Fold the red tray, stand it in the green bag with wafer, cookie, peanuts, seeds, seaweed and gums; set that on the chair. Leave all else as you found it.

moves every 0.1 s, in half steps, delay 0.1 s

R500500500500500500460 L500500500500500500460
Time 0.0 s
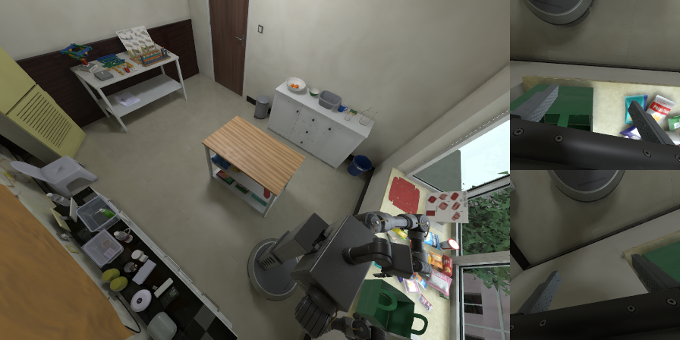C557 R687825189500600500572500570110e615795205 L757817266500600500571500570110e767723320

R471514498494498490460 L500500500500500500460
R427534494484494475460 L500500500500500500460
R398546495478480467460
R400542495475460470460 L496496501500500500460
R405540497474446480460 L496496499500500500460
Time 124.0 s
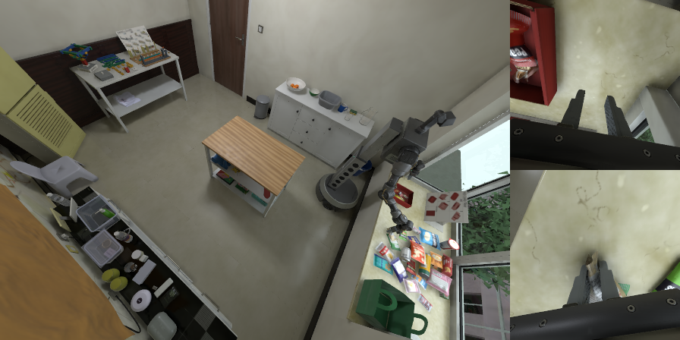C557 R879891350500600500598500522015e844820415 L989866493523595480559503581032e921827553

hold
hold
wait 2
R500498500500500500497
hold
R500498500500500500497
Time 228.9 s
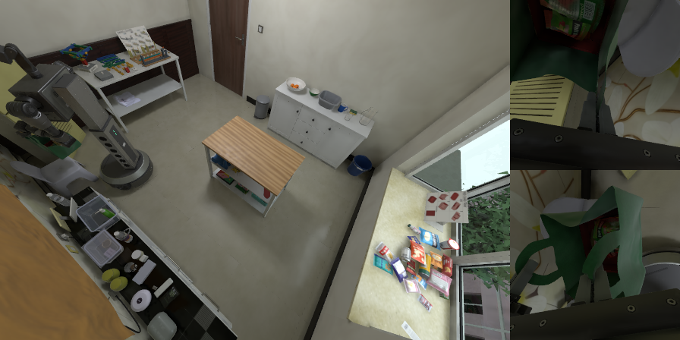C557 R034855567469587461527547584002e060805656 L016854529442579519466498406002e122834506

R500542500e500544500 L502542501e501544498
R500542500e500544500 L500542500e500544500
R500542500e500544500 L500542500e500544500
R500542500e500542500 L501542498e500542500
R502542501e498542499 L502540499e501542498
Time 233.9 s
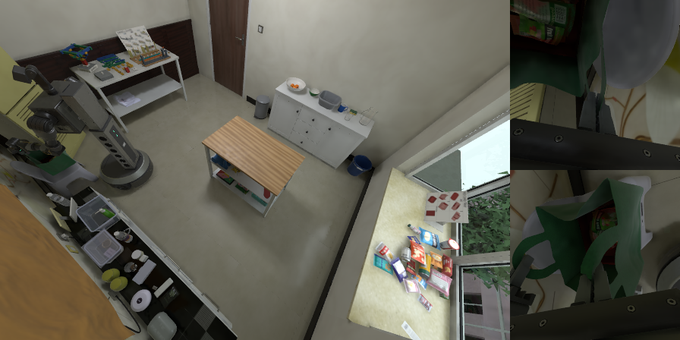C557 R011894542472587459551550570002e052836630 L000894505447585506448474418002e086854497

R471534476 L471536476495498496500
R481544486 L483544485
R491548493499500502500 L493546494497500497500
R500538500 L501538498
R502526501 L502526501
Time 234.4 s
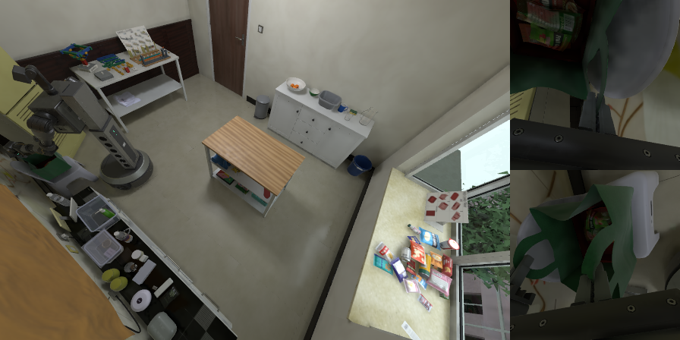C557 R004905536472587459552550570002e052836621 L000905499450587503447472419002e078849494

R502524501 L502526501
R502530501 L502530501
R502536501 L500534500
R499532502 L500532500
R499520502 L502520501
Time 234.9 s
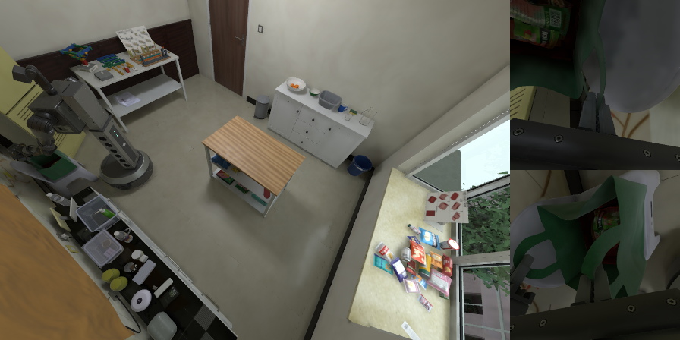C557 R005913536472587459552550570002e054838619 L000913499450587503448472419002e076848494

hold
hold
L500500500
hold
R500500500
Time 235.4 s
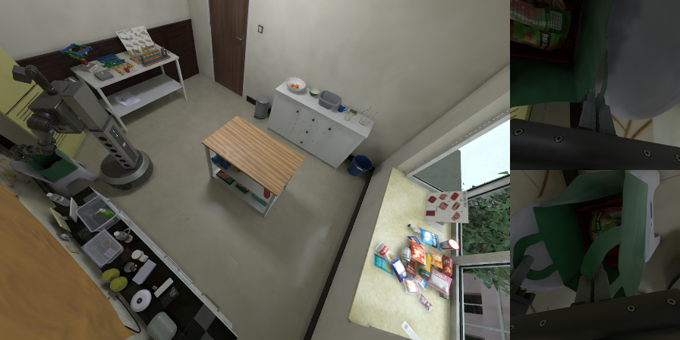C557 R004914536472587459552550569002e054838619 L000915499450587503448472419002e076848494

hold
hold
hold
hold
hold
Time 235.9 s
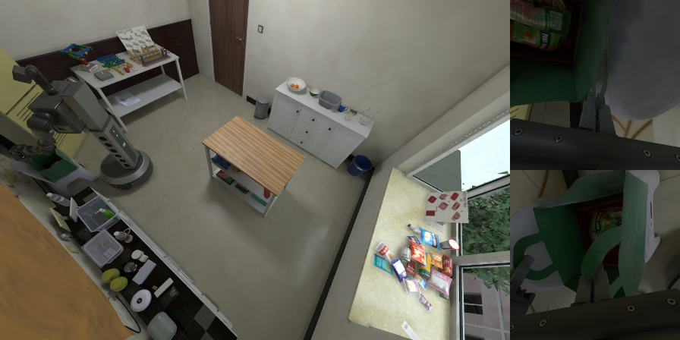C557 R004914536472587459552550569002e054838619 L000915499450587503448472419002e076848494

hold
hold
hold
hold
hold
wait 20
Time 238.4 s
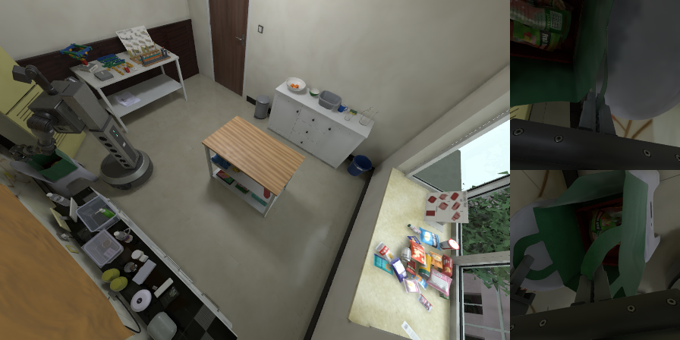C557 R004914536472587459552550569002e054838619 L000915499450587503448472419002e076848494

hold
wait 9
R500500500500500500540 L500500500500500500540
R500500500500500500540 L500500500500500500540
R500498500500500500540 L500500500500500500540
R500498500500500500532 L500500500500500500528
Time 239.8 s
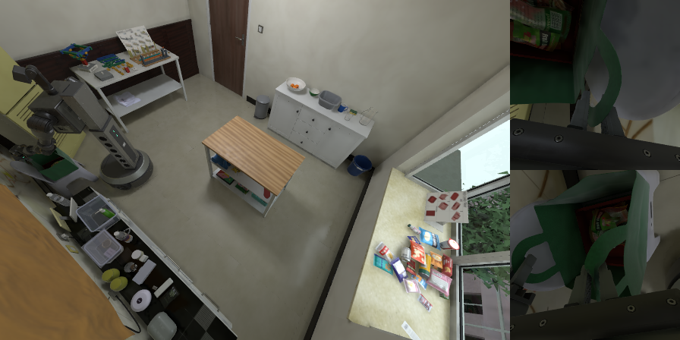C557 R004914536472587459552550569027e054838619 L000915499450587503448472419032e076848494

hold
hold
hold
hold
R502498501 L500498500
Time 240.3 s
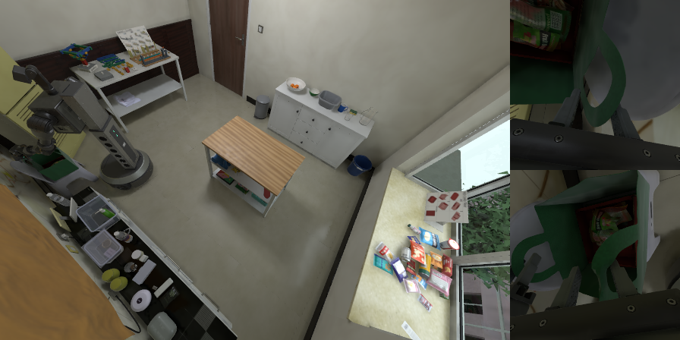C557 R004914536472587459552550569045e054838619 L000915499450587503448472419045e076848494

R508480510 L510480501
R514456523 L525456499
R519440530 L535440499
R521436529 L538434498
R518434526 L532432498
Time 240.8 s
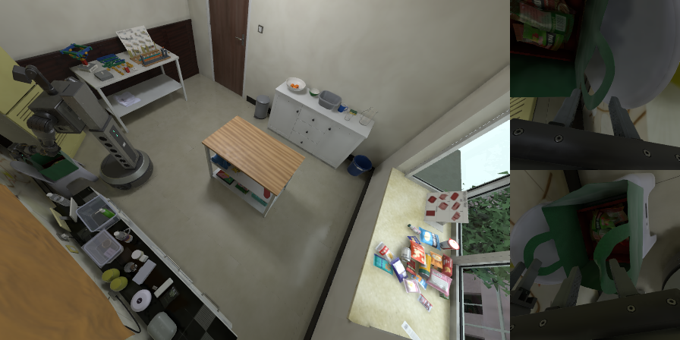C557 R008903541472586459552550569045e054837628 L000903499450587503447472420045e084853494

R514428523 L526430497
R513424520 L523426498
R513424520 L523424498
R509448513 L516448500
L506478500
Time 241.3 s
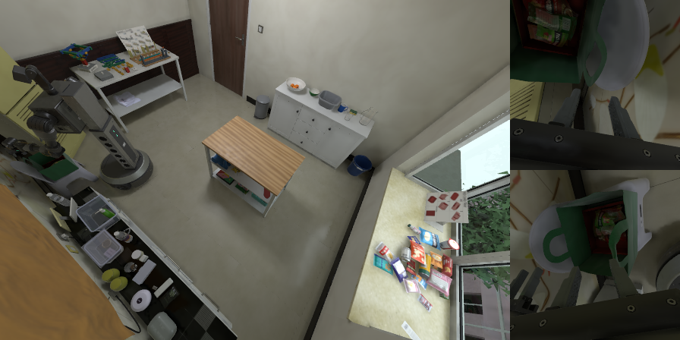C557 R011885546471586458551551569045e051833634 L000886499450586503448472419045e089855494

R500498500
hold
hold
hold
hold
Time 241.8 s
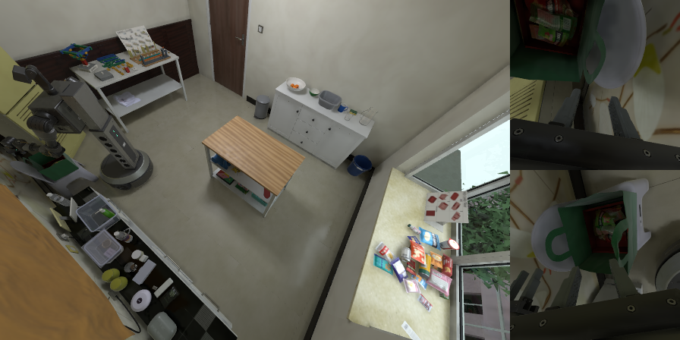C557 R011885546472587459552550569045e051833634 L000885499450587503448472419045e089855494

hold
hold
hold
hold
hold
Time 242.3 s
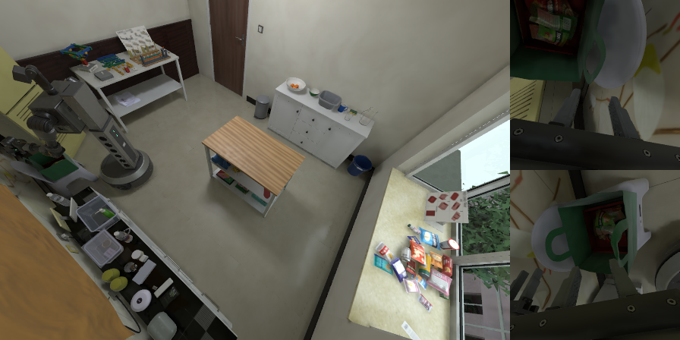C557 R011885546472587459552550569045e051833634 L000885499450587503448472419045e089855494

hold
